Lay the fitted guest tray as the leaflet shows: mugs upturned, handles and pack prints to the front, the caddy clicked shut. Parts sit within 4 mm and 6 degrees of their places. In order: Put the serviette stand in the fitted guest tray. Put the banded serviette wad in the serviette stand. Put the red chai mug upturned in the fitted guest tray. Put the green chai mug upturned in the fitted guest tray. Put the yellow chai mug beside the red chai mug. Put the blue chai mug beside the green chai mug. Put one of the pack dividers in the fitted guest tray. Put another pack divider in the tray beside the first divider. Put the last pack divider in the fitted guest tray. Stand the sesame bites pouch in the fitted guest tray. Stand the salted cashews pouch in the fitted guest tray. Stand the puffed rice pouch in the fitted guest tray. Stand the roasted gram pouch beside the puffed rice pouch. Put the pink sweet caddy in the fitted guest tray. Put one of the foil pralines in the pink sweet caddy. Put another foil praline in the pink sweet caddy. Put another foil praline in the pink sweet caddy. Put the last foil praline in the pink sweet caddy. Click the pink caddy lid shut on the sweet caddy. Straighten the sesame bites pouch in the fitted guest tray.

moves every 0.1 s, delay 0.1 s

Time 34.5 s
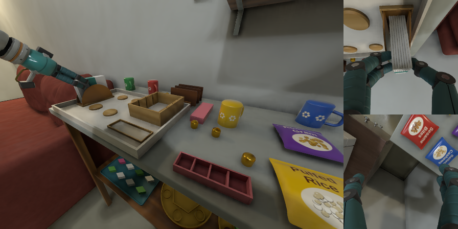C529 R607493237500600500489500599126t500425646i512574647m488574647e591412168 L412527360532564570415487550024t500521645i512479646m488481646e385521252 E544528

Lt500495499m500503499
Lt500498500i500502500m500501500
Lt500501500i500499500m500499500
L500501500t500501500i500498500m500498500
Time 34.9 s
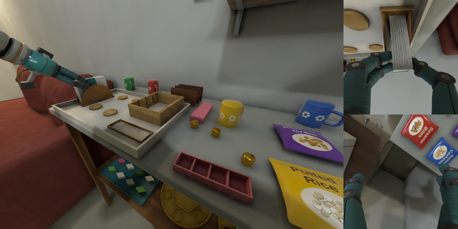C529 R607493237500600500489500599126t500425646i512574647m488574647e591412168 L412527360532564570415487550025t500522646i512480646m488481646e385521252 E544528

Lt500502499i500496500m500497500
L500501500t500503500i500495501m500496500
Lt500508500i500490501m500491500
Lt500506500i500488501
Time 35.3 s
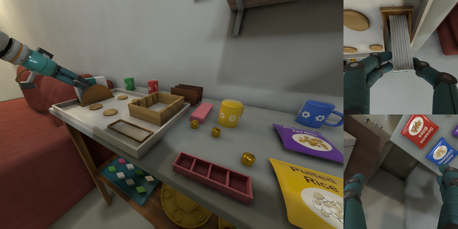C529 R607493237500600500489500599126t500425646i512574647m488574647e591412168 L412527360532564570415487550030t500525645i512478645m488477646e385521252 E544528

Li500487501
Li500489501
Lt500501500i500490501
L499494497i500491502
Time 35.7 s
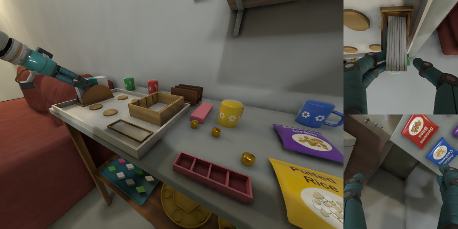C529 R607493237500600500489500599126t500425646i512574647m488574647e591412168 L412527360532564570415487550044t500530645i512470645m488469646e385521252 E544528

L496484493m500501500
L496484493i500497501
L498492496i500505500
Li500507499
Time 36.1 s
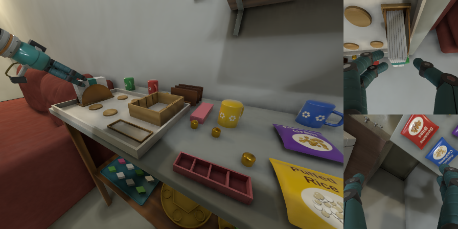C529 R607493237500600500489500599126t500425646i512574647m488574647e591412168 L410522357532564570415487550048t500531645i512463647m488470646e383519251 E544528

hold
hold
L511488507496498499500t500503500i500499500m500498500
L523478515492495499500t500511500i500490500m500489500
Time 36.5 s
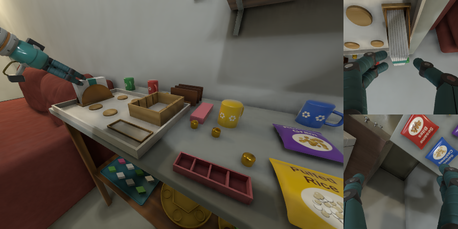C529 R607493237500600500489500599126t500425646i512574647m488574647e591412168 L411522357531565569414488550044t500531645i512469646m488470646e382518254 E544528

L533480522490492499500t500516500i500485500m500484500
L539487526488490498500t500513500
L543491528486488498500
L543493529486486499500i500497500
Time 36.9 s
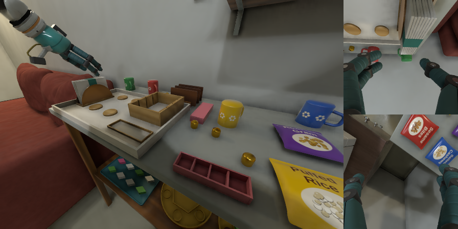C529 R607493237500600500489500599126t500425646i512574647m488574647e591412168 L426514367525575561409498540073t500546645i512456646m488456646e380509282 E544528

L543495529486485499500
L544497529486485499500
L543500529487485500500
L543502529487484500500
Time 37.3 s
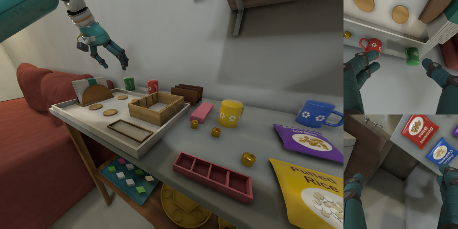C529 R607493237500600500489500599126t500425646i512574647m488574647e591411168 L445513380513587548402504519076t500547645i512454646m488454646e391496311 E544528

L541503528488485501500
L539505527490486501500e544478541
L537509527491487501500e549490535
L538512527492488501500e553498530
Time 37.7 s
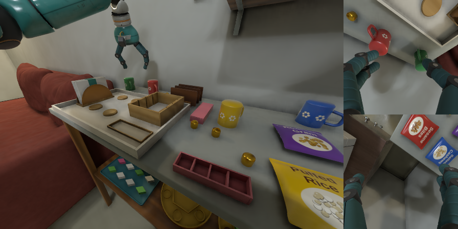C529 R607493237500600500489500599126t500425646i512574647m488574647e591411168 L462515392501594534400503495076t500547645i512454646m488454646e410486329 E544528

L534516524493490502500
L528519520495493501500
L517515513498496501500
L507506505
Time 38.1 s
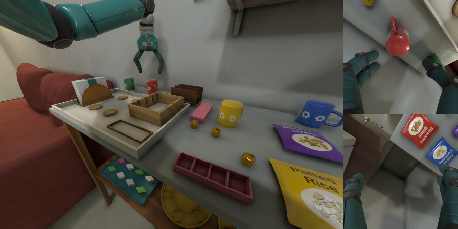C529 R607493237500600500489500599126t500425646i512574647m488574647e591411168 L475522401495597524402499481076t500547645i512454646m488454646e428487337 E544528

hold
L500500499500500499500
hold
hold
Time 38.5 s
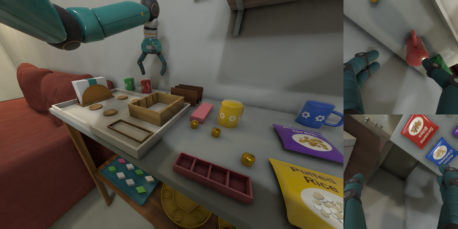C529 R607493237500600500489500599126t500425646i512574647m488574647e591412168 L476523402494597524402499481076t500547645i512454646m488454646e429488337 E544528

L495494497498499501500
L487487493495497503500
L478488498496492503500
L473496509499485501500
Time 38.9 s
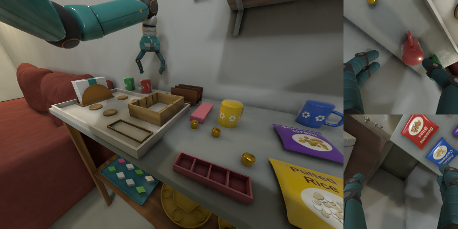C529 R607493237500600500489500599126t500425646i512574647m488574647e591412168 L472519400491598520403496477076t500547645i512454646m488454646e427485337 E544528

L478505515503484499500
L490512515505487498500
L497512510504492499500
hold
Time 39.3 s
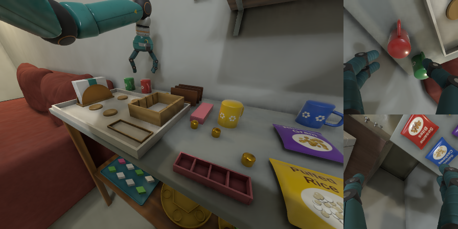C529 R607493237500600500489500599126t500425646i512574647m488574647e591412168 L464522406488597521410498457076t500547645i512454646m488454646e427486337 E544528

hold
hold
L500514500
L500528500
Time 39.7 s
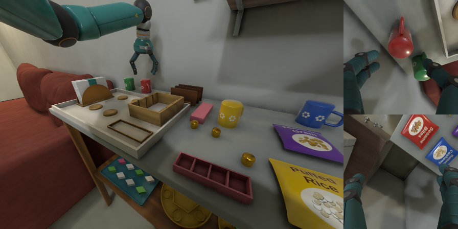C529 R607493237500600500489500599126t500425646i512574647m488574647e591412168 L464523406488597522410499456076t500547645i512454646m488454646e427487337 E544528

L500531500
L500524500
L499514499
hold
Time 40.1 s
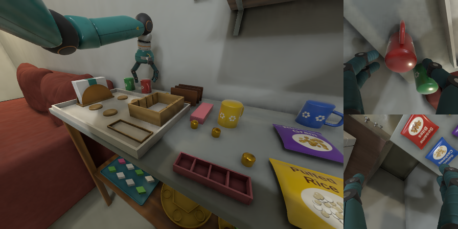C529 R607493237500600500489500599126t500425646i512574647m488574647e591412168 L464535406488597522410498457076t500547645i512454646m488454646e426491335 E544528

L500500500
hold
Lt500496500i500504500m500505500
Lt500495500i500505500
Lt500495500i500505500m500505500
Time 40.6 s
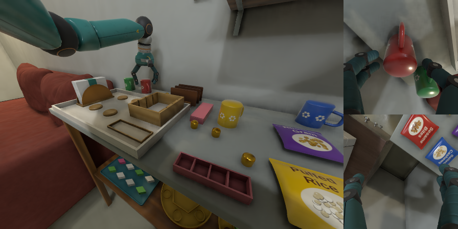C529 R607493237500600500489500599126t500425646i512574647m488574647e591412168 L464536406488597522410498457072t500545645i512456646m488456646e426491335 E544528

Lt500495500i500505500m500505500
Lt500495500i500505500m500505500
Lt500495500i500505500m500505500
Lt500495500i500505500m500505500
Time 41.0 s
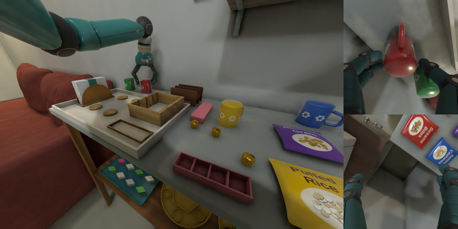C529 R607493237500600500489500599126t500425646i512574647m488574647e591412168 L464536406488597522410498457061t500539645i512462646m488462646e426491335 E544528

Lt500495500i500505500m500505500
Lt500495500i500505500m500505500
Lt500495500i500505500m500505500
Lt500501500i500499500m500505500
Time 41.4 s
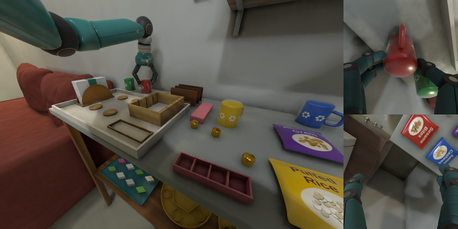C529 R607493237500600500489500599126t500425646i512574647m488574647e591412168 L464536406488597522410499457051t500535646i512466647m488468647e426491335 E544528

Lt500492498i500506499m500505499
Lt500483496i500512498m500511498
Lt500476493i500517496m500516496
L500498500
L499488499500502500500t500477494i500518496m500518496
L497477497500506499500t500478494
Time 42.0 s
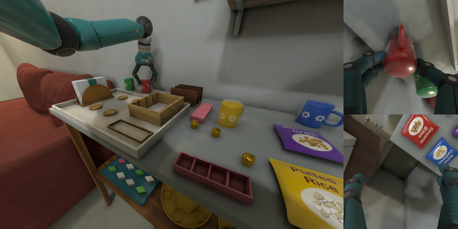C529 R607493237500600500489500599126t500425646i512574647m488574647e591412168 L464534406488597522410498457048t500532645i512467646m488468646e425490335 E544528

L491471488499514499500
L483472477498522500500e466488489
L479479472498526500500
L479487471498527499500
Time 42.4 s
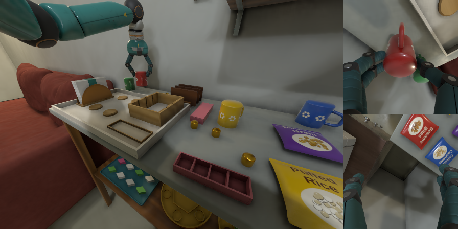C529 R607493237500600500489500599126t500425646i512574647m488574647e591412168 L458523398495597523401499485047t500532645i512467646m488468646e412485331 E544528

L479493470498527499500
L479497470499527500500
L478502470500527500500
L477507469501526499500
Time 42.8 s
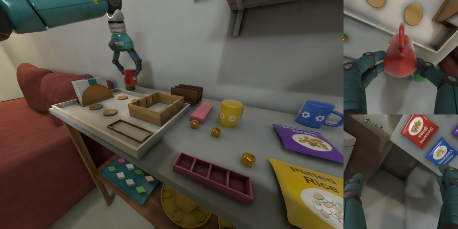C529 R607493237500600500489500599126t500425646i512574647m488574647e591412168 L448521384506598521404500526047t500532645i512467646m488468646e396485320 E544528

L480515474501522499500
L484521480501518500500
L492515489501511500500
hold
